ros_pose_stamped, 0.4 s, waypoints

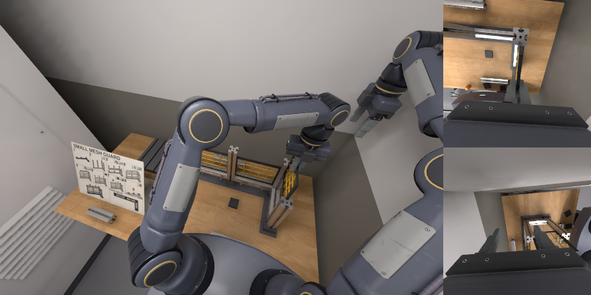R 566 -281 491, 0 0 -100, -100 0 0, 70. L 418 -126 382, -10 0 -100, 0 -100 0, 6. Base. Camera 48 22 839, 63 20 -75, 31 -95 0
right_pose: {position: {x: 0.5658, y: -0.2812, z: 0.4913}, orientation: {x: -0.707, y: 0.707, z: 0.001, w: 0.002}}
right_gripper: {position: 0.0701}
left_pose: {position: {x: 0.4176, y: -0.1260, z: 0.3823}, orientation: {x: -0.999, y: -0.001, z: 0.049, w: 0.000}}
left_gripper: {position: 0.0056}
base: {forward: 0.0000, left: 0.0000, turn_left: 0.000}

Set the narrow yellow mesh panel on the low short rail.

right_pose: {position: {x: 0.5655, y: -0.2812, z: 0.4914}, orientation: {x: -0.708, y: 0.707, z: 0.000, w: 0.001}}
left_pose: {position: {x: 0.4169, y: -0.1254, z: 0.2931}, orientation: {x: -0.999, y: -0.001, z: 0.049, w: 0.000}}
left_gripper: {position: 0.0004}
base: {forward: 0.0000, left: -0.0001, turn_left: 0.000}
